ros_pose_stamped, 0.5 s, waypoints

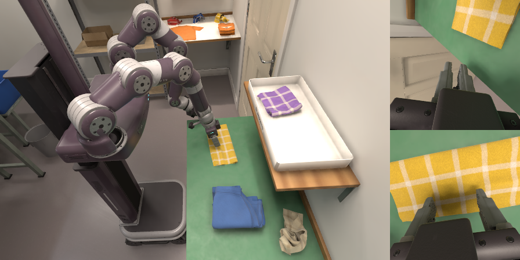R 431 92 803, 26 3 -96, 11 -99 0, 70. L 403 266 818, 78 9 -62, -62 -7 -78, 13. Base. Camera 371 -630 1653, -4 68 -73, 100 -2 -7
right_pose: {position: {x: 0.4312, y: 0.0921, z: 0.8025}, orientation: {x: -0.990, y: -0.052, z: -0.134, w: 0.009}}
right_gripper: {position: 0.0699}
left_pose: {position: {x: 0.4030, y: 0.2656, z: 0.8177}, orientation: {x: -0.671, y: 0.600, z: -0.288, w: 0.327}}
left_gripper: {position: 0.0128}
base: {forward: 0.0000, left: 0.0000, turn_left: 0.000}

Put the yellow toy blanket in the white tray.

right_pose: {position: {x: 0.4327, y: 0.0855, z: 0.7787}, orientation: {x: -0.989, y: -0.052, z: -0.135, w: 0.010}}
left_pose: {position: {x: 0.4030, y: 0.2656, z: 0.8176}, orientation: {x: -0.671, y: 0.600, z: -0.288, w: 0.327}}
base: {forward: 0.0000, left: 0.0001, turn_left: 0.000}
